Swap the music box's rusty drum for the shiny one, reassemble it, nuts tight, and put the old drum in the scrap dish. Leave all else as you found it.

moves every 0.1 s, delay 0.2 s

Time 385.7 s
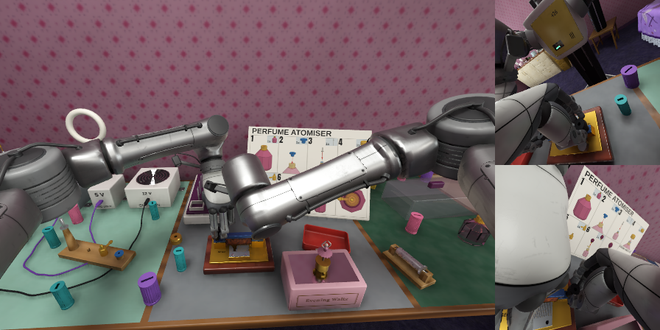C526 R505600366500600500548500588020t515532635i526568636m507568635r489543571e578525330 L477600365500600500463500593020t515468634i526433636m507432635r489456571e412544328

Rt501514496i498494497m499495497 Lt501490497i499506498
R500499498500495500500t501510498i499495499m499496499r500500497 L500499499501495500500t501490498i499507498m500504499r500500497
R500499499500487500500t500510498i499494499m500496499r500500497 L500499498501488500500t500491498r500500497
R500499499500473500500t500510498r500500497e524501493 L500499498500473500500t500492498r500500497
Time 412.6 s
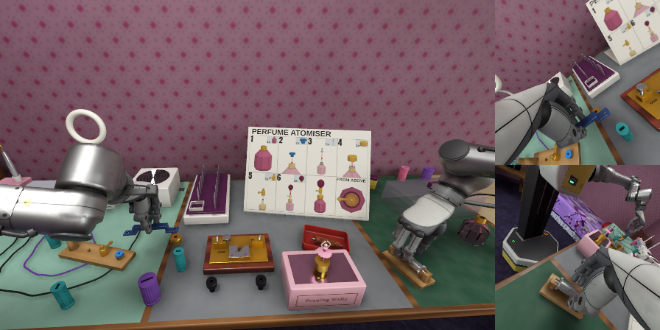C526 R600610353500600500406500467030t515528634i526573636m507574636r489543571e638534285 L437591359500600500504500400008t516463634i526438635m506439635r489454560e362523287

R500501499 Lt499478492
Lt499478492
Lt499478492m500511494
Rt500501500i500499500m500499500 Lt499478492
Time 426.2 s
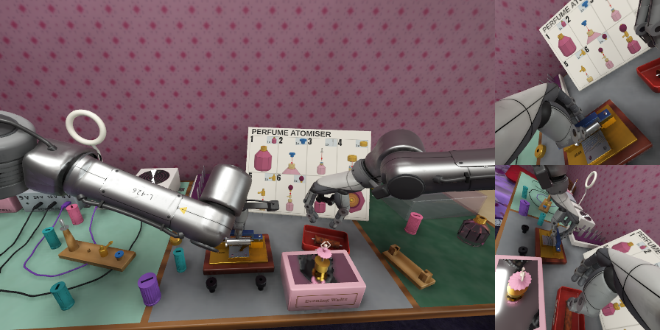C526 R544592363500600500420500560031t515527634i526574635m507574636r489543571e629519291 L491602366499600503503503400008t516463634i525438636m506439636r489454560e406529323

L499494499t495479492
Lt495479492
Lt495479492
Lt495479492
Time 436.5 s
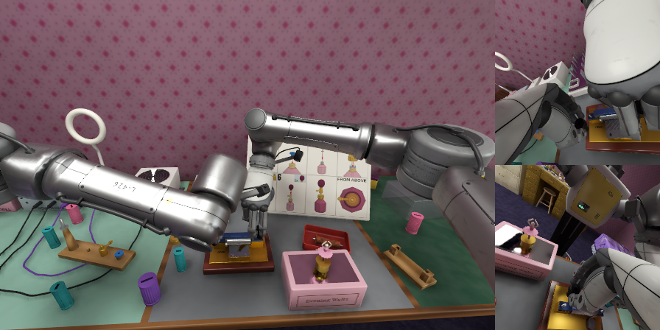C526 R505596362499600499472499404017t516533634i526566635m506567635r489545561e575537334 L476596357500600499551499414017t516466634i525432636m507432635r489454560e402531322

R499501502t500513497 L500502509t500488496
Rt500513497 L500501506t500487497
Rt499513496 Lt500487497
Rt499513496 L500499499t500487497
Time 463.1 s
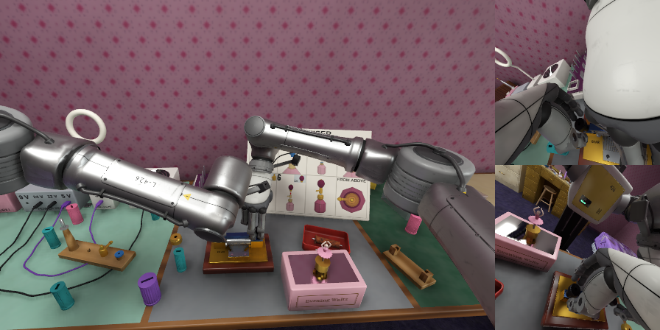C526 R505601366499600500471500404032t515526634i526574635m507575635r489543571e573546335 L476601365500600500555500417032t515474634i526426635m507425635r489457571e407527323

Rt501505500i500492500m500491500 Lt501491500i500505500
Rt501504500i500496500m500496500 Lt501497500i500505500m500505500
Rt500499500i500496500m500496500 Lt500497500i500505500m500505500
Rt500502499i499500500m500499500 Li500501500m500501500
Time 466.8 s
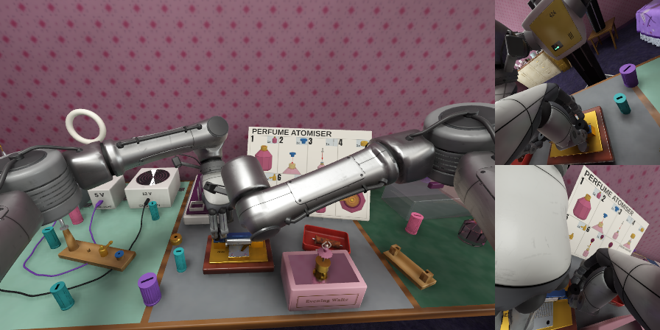C526 R505600366499600501546500589020t515531634i525568635m506568635r489547560e579529331 L477601364501600500462501592019t515469634i526433635m506434635r489454560e412545328

R501499499500446500500t500499500i500502500m500501500e548507481 L499499499500445501500i500498500m500498500e453489478
R501500499500444500500t499496500i500505500m500505500 L499499499500444500500t499504500i500495500m500495500r500500501
R501499499500444501500t499495500m500506500r500498505 L499499499501444499500t499505500i500494500m500493500r500502505e461475473
R501499499500448501500t499497500i500504501 L499499499501448499500t499503500r500503507
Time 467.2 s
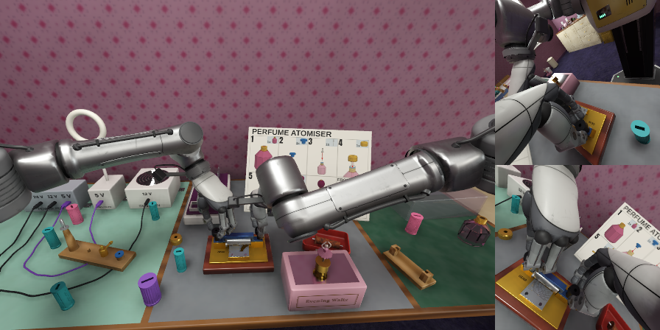C526 R504600366500600500479500598023t515530634i525569635m506569635r489547560e594530326 L477600365499600500411499546022t515470634i526431635m506432635r489454560e396541322

R502499499500454501500r500499506e510485489 L499499498501454499500r500503507
R501499500500459501500r500499506 L499499498501459499500t500499500i500499500r500501506e496461484
R501498501500462501500r500499505 L499499498501462500500r500500504
R500498501500464501500r500499504e493504506 L500499497500464500500m501500500e497491494
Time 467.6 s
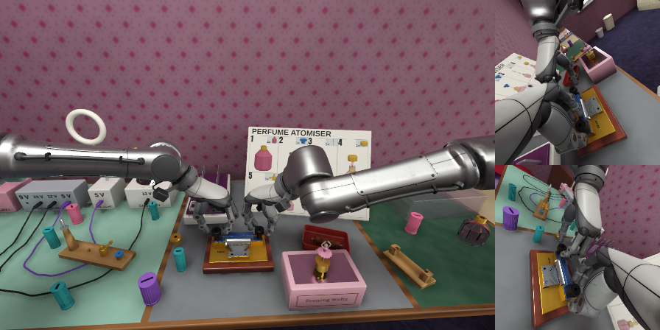C526 R505600366501600500420501559032t515526634i525574636m506574635r489545566e605527319 L476600365499600500403499476032t515474634i526426635m506425635r489457568e384529312

R499498500500465500500r500499502e497531512 L501500497500464499500r500500501e490520500
R499500499500460499500e494551518 L500500499501459500500r500500501
R500500499499452499500 L500500500501452500500
R501499498499446500500 L501498500502447500500
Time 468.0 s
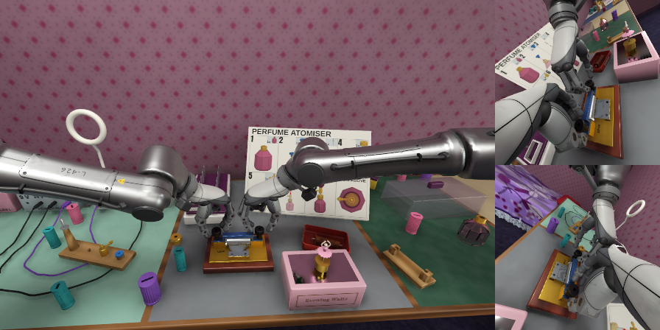C526 R505600367500600501401500511032t515526634i525574636m506574635r489544571e603528321 L476600365499600498428499430032t515473634i526425635m507425635r489457571e382523309

R500498497499444500500 L501499499502445500500
R499499498499444500500e448517523 L501498499501444501500e544499526
R499500498500444499500 L500499499501444501500
R500500499500453498500e450501515 L500499499501453502500e546494520
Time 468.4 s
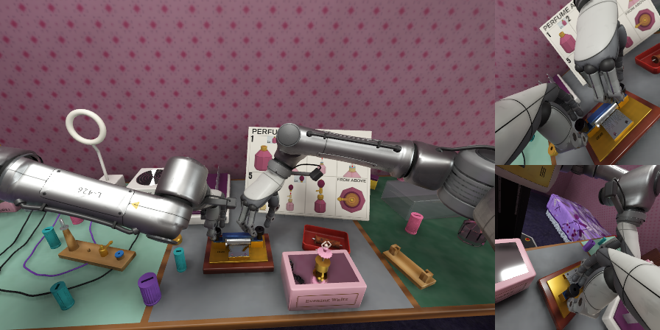C526 R505600366499600501421500439032t515526634i525574636m506574635r489543571e593544329 L476600364501600499496499400032t515473634i526425635m507425635r489457571e388529314

R501502499500467498500 L501500499501467502500e537490513
R501501499500482498500 L500500499500482502500
R501501498500492498500 L500500499500493501500
L500500499500498501500
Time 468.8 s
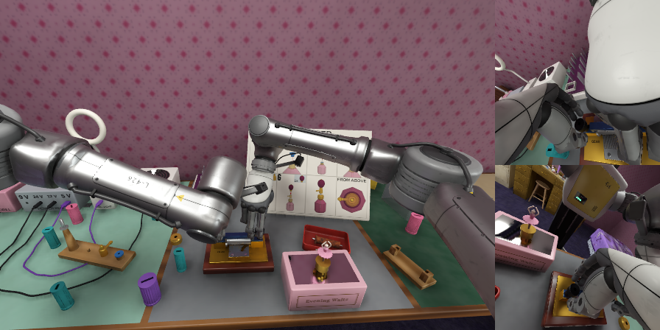C526 R505601366498600500468499405032t515526634i525574636m506574635r489543571e576546335 L477601364501600500552500415032t515473634i526425635m507425635r489457571e405526322

L500499499
R500499499i500499500
Rt501504500i500495500m500497500 Lt501497500i500504500m500504500
Rt501507500i500494500m500493500 Lt501493500i500505500m500507500
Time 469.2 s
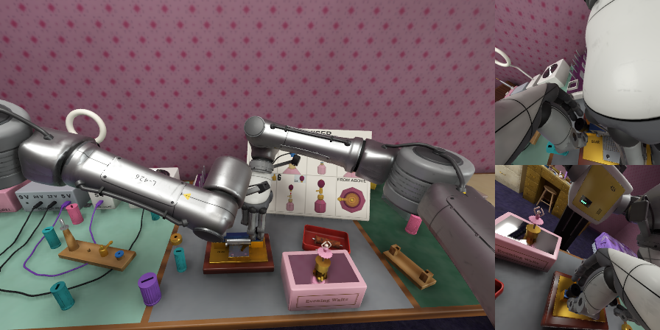C526 R505601366500600500472500404032t515526634i525574636m506574635r489543571e573546335 L476601365500600500555500417032t515473634i526425635m507425635r489457571e407525322

Rt501509500i500494499m500496500 Lt501491500i500505500m500505500
Rt501504500i500494500m500495500 Lt501496500i500505500m500505500
Rt500500499i500499500m501500500 Lt500502500i500505500m500504500
Rt500505498i500497499m500498499r500500499 Lt500497499i500502499m499502499
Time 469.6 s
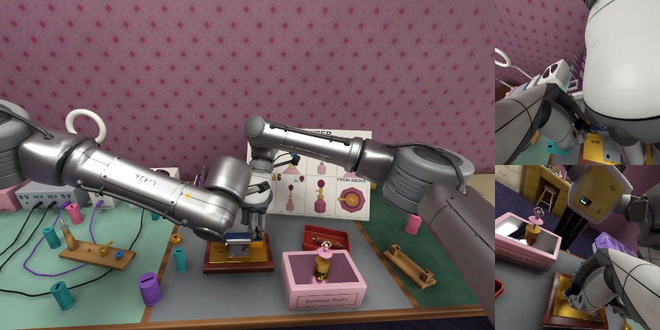C526 R505601366500600500472500404021t515532634i525568635m506569635r489543571e573546335 L476601365500600500555500417020t516468634i526430636m507431635r489457571e407525322

Rt501511497i499495498m500496498r500500497 Lt501490497i499503498m499504498r500500497
Rt501514496i499494498m500494498 Lt501484496i499505498m499505497
R500499499500505500500t501513496m500495498r500500497 L500499499500505500500t501486496r500500497
R500499499500513500500t501513496i499494498r500500497 L500499499500512500500t501487497i499506499m500506498r500500497
R500499499501527500500t501513497r500500497e523497494 L500499499500527500500t501487496i499506498r500500497e476502491
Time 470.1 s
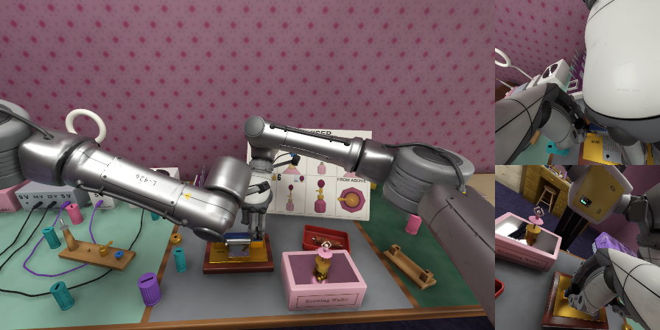C526 R505601366500600500471500404018t516533634i526567635m507567634r489543569e573546335 L476601364500600500554500416018t516466634i526432635m506433635r489457569e407525322

R500499499501543500500t501513497r500500497 L500499500500543499500t501487496r500500497
R500499499500553501500t501513497r500501497e548490483 L500499499500553499500t501487496r500499497e454508479
R500499499500556501500t501513496r500501497 L500499499500556499500t500487497r500499497
R500499499500555501500t501513496r500501497 L500499499500555499500t500487497r500499497e464503478
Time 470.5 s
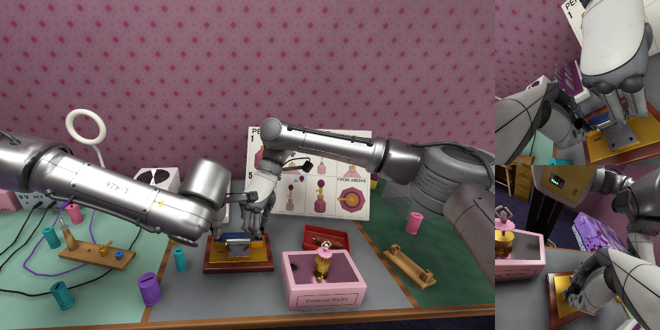C526 R505601366501600500431501428018t516533634i526567635m507567634r489543565e583545333 L476601365499600499511499401017t516466634i526432635m506433635r489457565e398526319

R501499499501554501500t501513496i499493498 L500499499500555499500t500487497
R501499499501550501500t501513496r500501498e521462480 L500499499500550499500t500487496r500499498e491483487
R500499499501542502500t501512497 L500499499500542498500t500488496
R500499499501536502500t501512497r500502499e502470489 L500499500500535498500t500488496r500498499
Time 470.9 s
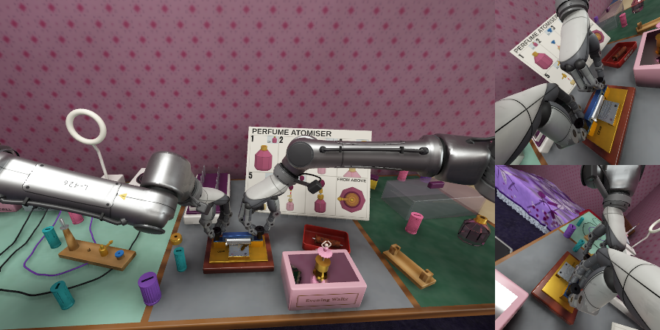C526 R505601366501600500400501498018t516533634i526567635m507567634r489545561e600535324 L476601365498600499437498422017t516466634i526432635m506433635r489455562e383526310

R500499499500534501500t501513497e500480493 L500499501500534499500t500488496e506503506
R500499498500536500500t501513497 L501499500500537500500t500488496e498534512
R499499499500539500500t501512496 L501499499500539500500t500487496e498552517
R499499499501543501500t501512496m500494498 L501499498500543500500t500487496i499505499
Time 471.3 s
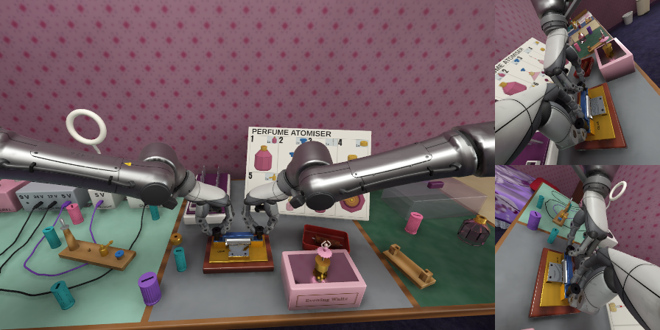C526 R505601366500600500413501549017t516534634i526567635m507567634r489547560e603522319 L476601365499600500406499465017t516466634i526432635m506433635r489453560e385520309

R500499499501550501500t501512496 L501499498500550500500t500487496
R500499500500555500500t501512497e469506519 L501499498499555500500t500487496
R499499500500556500500t501512497i498493498 L501499498499557501500t500487497
R500499499500557499500t501512496e449494521 L501499498499557501500t500487496e554515527
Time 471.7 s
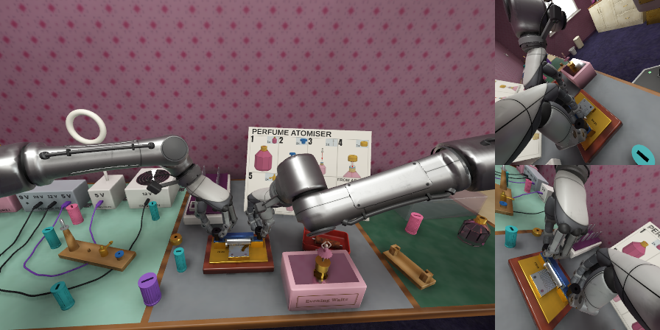C526 R505601366499600500461500592017t516534634i526567635m507567635r489547560e601527321 L476601365500600501404500529017t516467634i526433635m506433635r489453560e387538316

R500499499500557499500t501513496 L501499498499557501500t500486496e559503524
R500498499500546498500t501513496 L501499498499547501500t500486496
R500498498500525498500t501514496m500496498 L501498497500526502500t499487496
Rt501513496i499494498 L500498497500508502500t499487496m500504498
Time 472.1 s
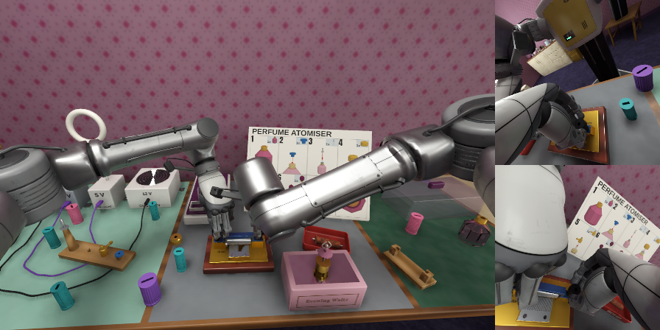C526 R505601366498600500539501592018t516533634i525566635m507567634r489547560e583525329 L476601365502600500454501589017t516467634i526433635m506434635r489453560e406544326

Rt501513497m500496499 Lt499486496
Rt501513497 Lt499486496
Rt501513497 Lt499486496
Rt501513496 Lt499486496
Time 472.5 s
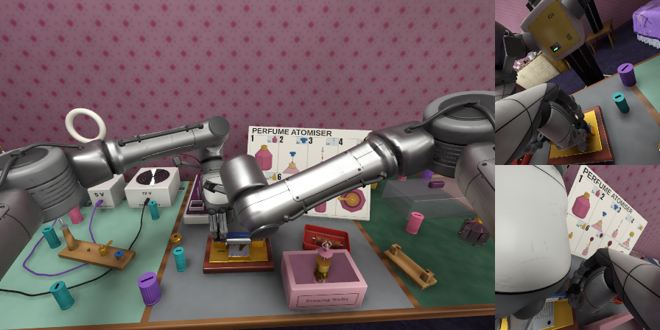C526 R505601366499600500551500586018t516533634i526566635m507567635r489547560e577524330 L476601365501600500467501594017t516467634i526433635m506434635r489453560e412544328

Rt501512496 Lt499486496
R501498499t501512496 Lt499486496
Rt501512497m499495498 Lt499486496
Rt501513497 Lt499486496
Rt501513497 Lt499486496
Rt501510497i499495498m500496498 Lt499489497i499504499m500503499
R501497499500498500500t500504499i500498500m500499500 L500497498500498501500t500496499i500501500m500501500
R501496499500493500500t500499500i500501500m500501500 L500495498500493501500t500501500i500499500m500499500
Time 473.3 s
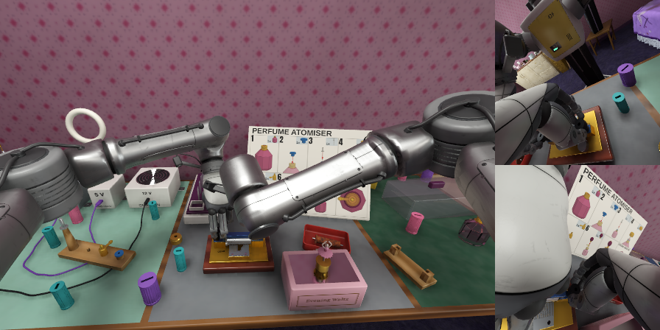C526 R505600366500600500551500586018t516533634i526566635m506567635r489547560e577524330 L476601365501600500466501594017t516467634i526433635m506434635r489453560e413544328

R500496499501476500500e521499494 L500496498500476501500e482496494
R500497498501458500500i500501500m500501500e539503489 L500497498501457501500i500499500e464493487
R501498498500447500500t500500499i500501500m500501500 L499498499501447501500t500500499i500499500m500499500
R501499498500444501500t500498500i500503500m500503500e549510481 L499499499500445500500t500502500i500497500m500497500e454487477
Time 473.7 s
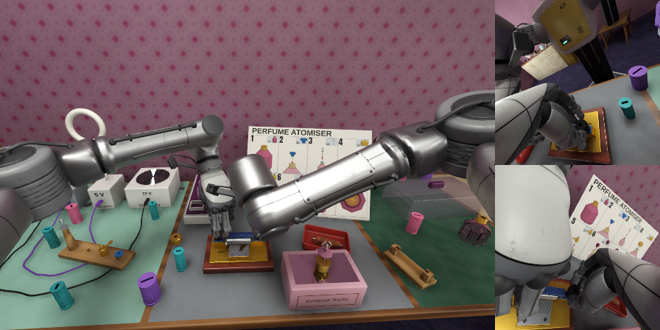C526 R505600366500600500529500596021t515531634i526568635m506568635r489547560e581524329 L477600365500600500445500584021t515469634i526432635m506433635r489453560e409543327

R501500499500444501500t499495500i500506500m500506500r500499503 L499500499500445499500t499504500i500495500m500494500r500501503
R501500499500445501500t499496500r500499505 L498499499501445499500t499505500i500495500m500494500r500502506e465471473
R501500499500451501500r500499506 L498499498501450499500t500502500r500503507
R501499499500457501500r500499506e502480491 L499499498501457499500r500502507
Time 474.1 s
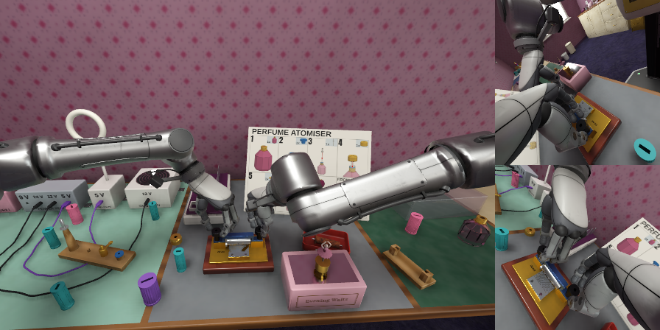C526 R505600366501600500452501588028t515528634i526572635m506573635r489546562e599526322 L477600365499600500402499520028t515472634i526428635m506428635r489454562e390537318

R500498500500462501500r500499505 L500499499501461499500e501460486
R500497501500465501500r500498504e491488501 L499499499501464500500r500500503
R500499500500466501500e499519508 L500499496500466500500e497495495
R499500499500466500500e503543513 L501501497500467500500e487526502
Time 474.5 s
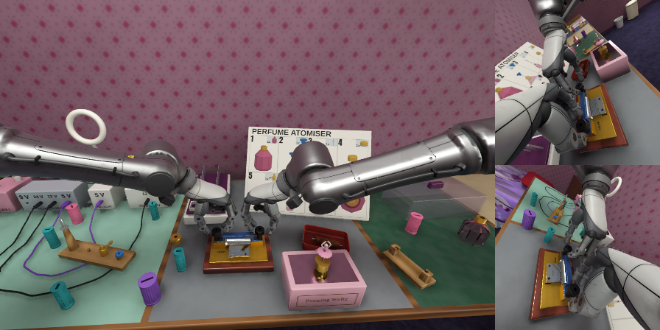C526 R505600366501600500410501544031t515527634i526574635m506575635r489545569e602520318 L476600365499600500409499459031t515473634i526426635m506426635r489457570e385521310

R499500499499460500500r500500501 L500500500501460500500
R500499499499452500500 L499500500501452500500
R500499498499446500500 L501499499502447500500
R500499498500444500500 L501498499502445500500
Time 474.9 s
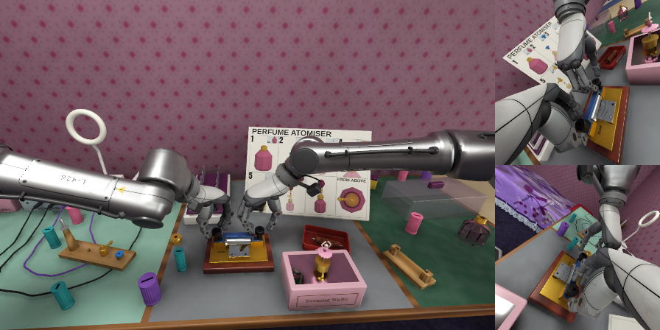C526 R505600366500600501400500492032t515527634i526574635m506575635r489543571e602531322 L476600365499600498443498418031t515473634i526426635m506426635r489456571e383524309

R500500498500444499500e449519523 L501499499501444501500e543498525
R500500498500445499500 L500499499500445501500
R500500499500455498500e450501515 L500499499501455502500
R500502499500469498500 L500501498501469502500
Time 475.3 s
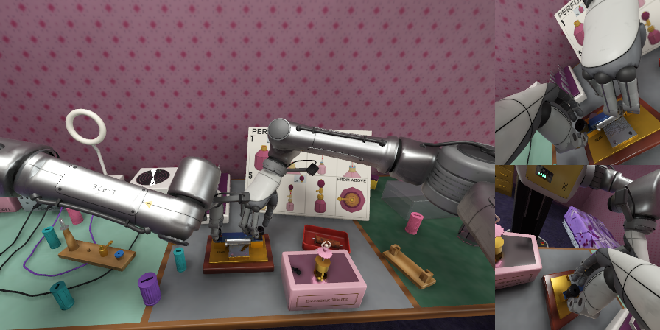C526 R505600366498600501436500423032t515527634i526574635m506575635r489544571e587543331 L476600365501600499518499402031t515473634i526426635m506426635r489456571e393527317

R500502499500483498500 L500501498500483502500
R500501499500493498500
hold
R501499499 L500500499500500501500
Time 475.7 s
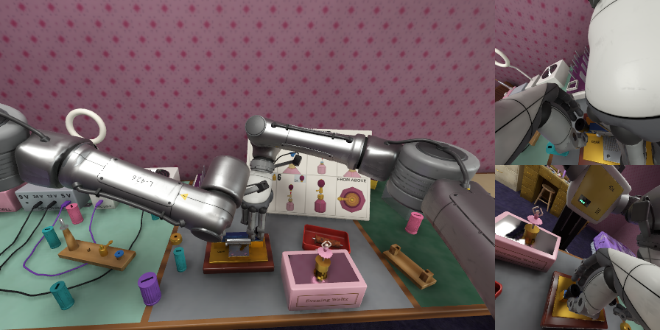C526 R505601366499600500471499404032t515527634i526574635m506575635r489544571e574544335 L476601365501600500555500416031t515473634i526426635m506426635r489456571e406526322

hold
hold
hold
R500500499
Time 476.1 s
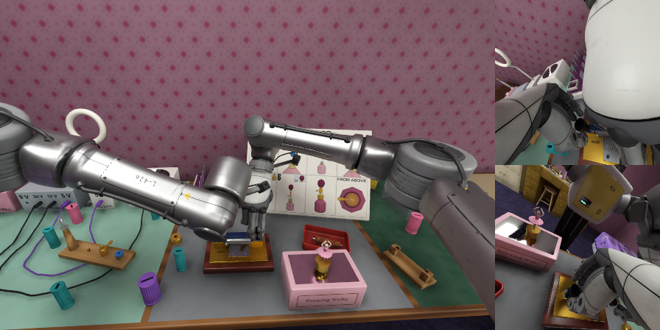C526 R505601366500600500472500404032t515527634i526574635m506575635r489544571e573544335 L476601365500600500555500416031t515473634i526426635m506426635r489456571e407526323

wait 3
Rt500501500i500497500m500498500 Lt500498500i500502500m500502500
Rt501505500i500495500m500495500 Lt501495500i500505500m500505500
Rt501508500i500495500m500492500 Lt501492500i500508500m500508500
Rt501508500i500494500m500496500 Lt501496500i500504500m500504500
Rt500498500i500495500m500495500 Lt500497500i500505500m500504500
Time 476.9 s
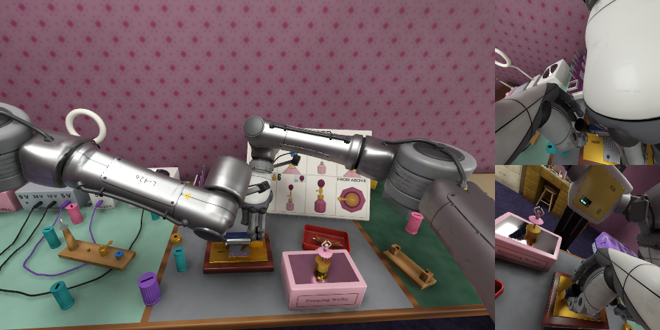C526 R505601366500600500472500404028t515528634i526572636m506573635r489544571e573544335 L476601365500600500555500416027t515471634i526428635m506428635r489456571e407526323

Rt500502499i499498499m500499499 Lt500497499i499502499m500501499
Rt501509497i499497498m500496498r500500497 Lt501490497i499505498m500504498r500500498
Rt501514496i499496498m500495497 Lt501484495i499507497m500506497r500500497
R500499499500502500500t501511497m500496498r500500497 L500499499500502500500t501484495r500500497
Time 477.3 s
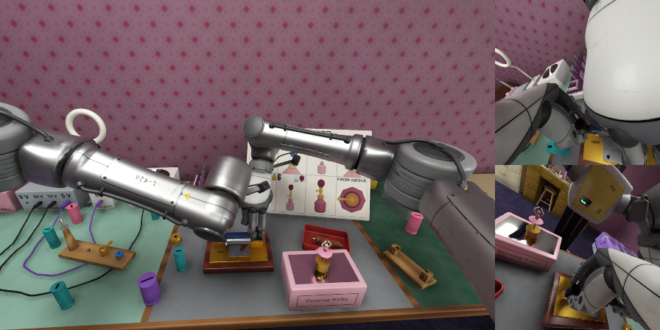C526 R505601366500600500472500404020t515531634i526567635m506568635r489544571e573544335 L476601365500600500555500416019t516468634i526432635m506433635r489456571e407526323

R500499498500509500500t500510498m500496499r500500497 L500498499500509500500t501485495i499508498m500506498r500500497
R500498498500520500500t500510498r500500497e517497496 L500498499500520500500t501485495r500500497e483500493
R500499499501537500500t500510498r500500497 L500499499500536499500t501485496r500500497
R500499499501550500500t501513497i499495499m500495498r500500497e544491486 L500498499500549499500t501485496r500500497e456506481
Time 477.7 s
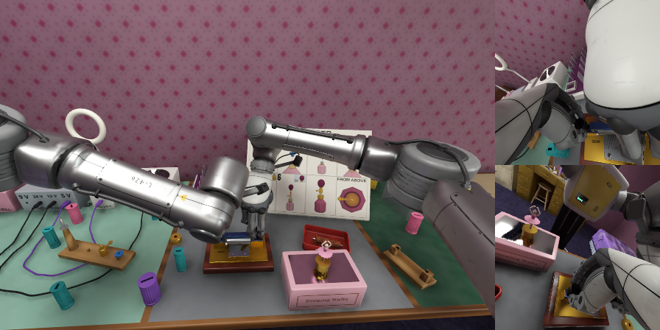C526 R505601366500600500463500407018t516533634i526567635m506567635r489544567e574544335 L476601364499600499547500412017t516466633i526433635m506433634r489456567e406526322

R501499499500555501500t501514496m500494498r500501497 L500498499500555499500t501485496r500499497
R501499499500556502500t501515495i499493498r500501497e544480478 L500499499500556499500t501485496r500499497e460505477
R501499499500555501500t501515496 L500499499500555499500t501485496
R500499499501553501500t501514496r500501498 L500499498500553499500t501485496r500499498e486487485
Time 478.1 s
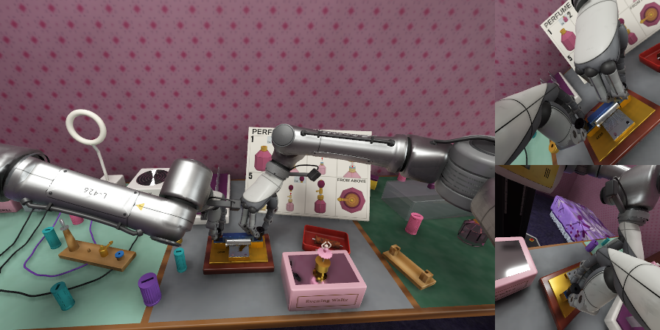C526 R505601366501600500412501453017t516534634i526567635m507567635r489544563e591540329 L476601365499600499480499402017t516466634i526433635m506433635r489456563e390528315

R500499499501546501500t500514496i498493498m500494497e512461482 L500499499500545498500t501486495
R500499499501538502500t500514496r499501499e500459486 L500499499499538498500t501486495r500499499
R500499498501534501500t500514496r499501499e499475491 L500499500499534499500t501486495r499499499e509491503
R500499497500535501500t501514495e509510498 L501499500500535500500t500486496e502522510
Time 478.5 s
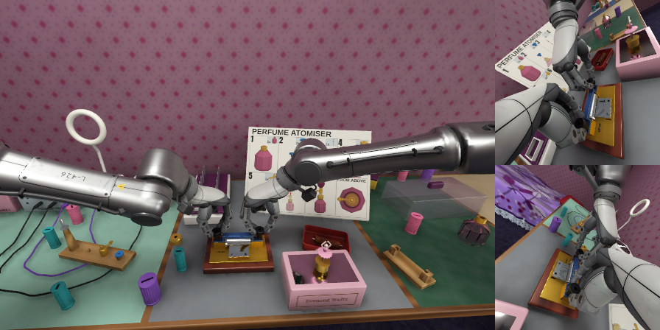C526 R505601366501600500402501522017t516534634i526567635m507566635r489545561e601525321 L476601365499600500421499439016t516466634i526432635m506433635r489455561e382523309

R500499498500539501500t500514496e513533504 L502499499500539500500t500486496e498548515
R499499499501543501500t500514496 L501499499500543500500t501486496
R499499499501549500500t500514496 L500498498499549500500t501485495
R499499499500554500500t500514496 L500498498499554500500t501485495
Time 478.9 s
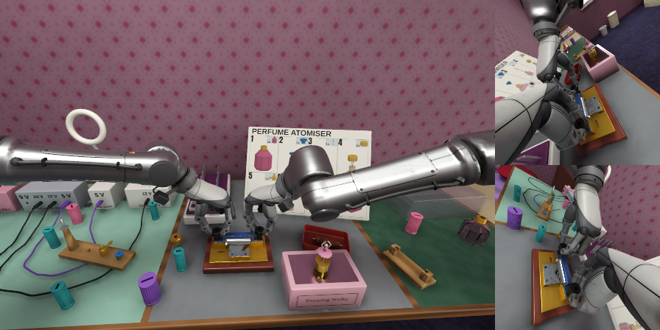C526 R505601366500600499427501568017t516534634i526567635m507567634r488546560e604525319 L476601365499600500401499487017t516467634i526433635m506434634r488454560e383529311

R499499500500556500500t500514496e462501521 L501499498499556500500t501485496e545526529
R500498500501556500500t500514495 L501499498500557500500t501485496
R500498499501557499500t500515495m500495498e447495520 L500499498500557501500t501485495e556508526
R500499499500552499500t500515495i499494498 L500498498499552502500t501484495e554499519
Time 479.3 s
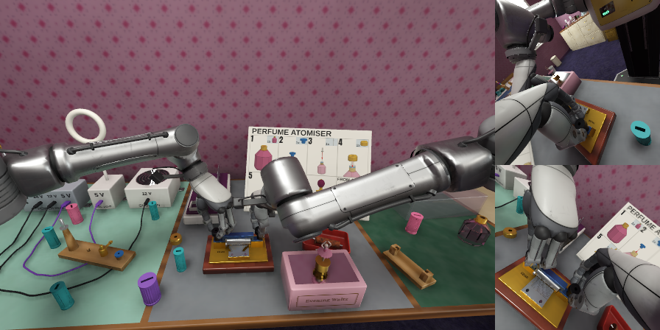C526 R505601366499600499494501600017t516533634i526566635m507566634r488546560e596529325 L476601365501600501420500560017t516467634i526433635m506434634r488454560e394543321

R500498499500532498500t500515495 L500498498499532502500t501484495
R500498499500512498500t500516495 Lt501484495
Rt500516495 L500498498t501484495
Rt500516495 Lt501484495
